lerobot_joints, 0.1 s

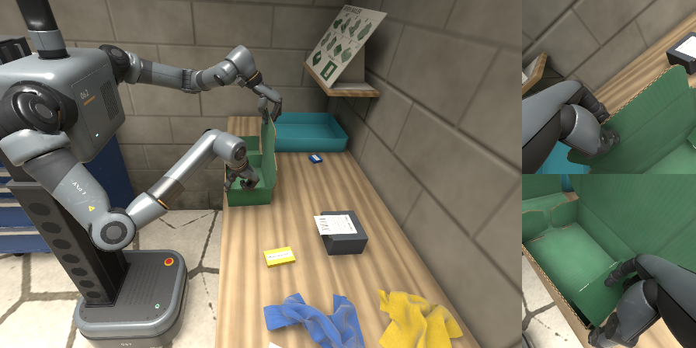R joints 26 22 -31 108 38 -91 27, 520 -44 85, -34 9 -94, 86 44 -27, 44, tips 17 5 124, 27 89 125, 6 44 75, -13 40 67. L joints 54 44 -40 109 42 -92 57, 629 110 269, 0 -1 -100, -100 0 0, 0, tips 18 -38 123, 24 -51 125, 6 -52 124, -13 -49 120. Torso joints 682. Base. Camera 532 -743 662, 8 80 -59, 100 -6 5
{"right_j1.pos": 25.7, "right_j2.pos": 21.6, "right_j3.pos": -30.5, "right_j4.pos": 108.2, "right_j5.pos": 38.2, "right_j6.pos": -90.8, "right_j7.pos": 26.9, "right_grip.pos": 46, "right_thumb_x.pos": 16.8, "right_thumb_y.pos": 5.5, "right_thumb_z.pos": 123.6, "right_index_x.pos": 27.4, "right_index_y.pos": 88.9, "right_index_z.pos": 124.9, "right_middle_x.pos": 5.6, "right_middle_y.pos": 43.8, "right_middle_z.pos": 74.8, "right_ring_x.pos": -13.1, "right_ring_y.pos": 40.0, "right_ring_z.pos": 66.8, "left_j1.pos": 54.5, "left_j2.pos": 44.4, "left_j3.pos": -40.4, "left_j4.pos": 109.0, "left_j5.pos": 41.7, "left_j6.pos": -91.7, "left_j7.pos": 57.2, "left_grip.pos": 0, "left_thumb_x.pos": 17.7, "left_thumb_y.pos": -38.0, "left_thumb_z.pos": 123.0, "left_index_x.pos": 23.8, "left_index_y.pos": -51.3, "left_index_z.pos": 125.2, "left_middle_x.pos": 5.6, "left_middle_y.pos": -51.7, "left_middle_z.pos": 124.4, "left_ring_x.pos": -12.8, "left_ring_y.pos": -49.2, "left_ring_z.pos": 120.0, "t1.pos": 681.8, "forward.pos": 0.0, "left.pos": 0.0, "turn_left.pos": 0.0}

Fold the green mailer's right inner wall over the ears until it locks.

{"right_j1.pos": 28.4, "right_j2.pos": 22.9, "right_j3.pos": -31.6, "right_j4.pos": 106.3, "right_j5.pos": 41.6, "right_j6.pos": -91.1, "right_j7.pos": 19.3, "right_grip.pos": 45, "right_thumb_x.pos": 17.0, "right_thumb_y.pos": 6.2, "right_thumb_z.pos": 123.7, "right_index_x.pos": 27.4, "right_index_y.pos": 86.1, "right_index_z.pos": 124.9, "right_middle_x.pos": 5.6, "right_middle_y.pos": 43.8, "right_middle_z.pos": 74.9, "right_ring_x.pos": -13.1, "right_ring_y.pos": 40.1, "right_ring_z.pos": 67.2, "left_j1.pos": 54.3, "left_j2.pos": 44.4, "left_j3.pos": -40.6, "left_j4.pos": 108.7, "left_j5.pos": 41.8, "left_j6.pos": -91.6, "left_j7.pos": 57.0, "left_grip.pos": 0, "left_thumb_x.pos": 22.8, "left_thumb_y.pos": -71.1, "left_thumb_z.pos": 105.9, "left_index_x.pos": 21.8, "left_index_y.pos": -27.5, "left_index_z.pos": 114.2, "left_middle_x.pos": 5.6, "left_middle_y.pos": -49.8, "left_middle_z.pos": 122.8, "left_ring_x.pos": -12.8, "left_ring_y.pos": -43.1, "left_ring_z.pos": 116.9, "t1.pos": 681.5, "forward.pos": 0.0, "left.pos": 0.0, "turn_left.pos": 0.0}
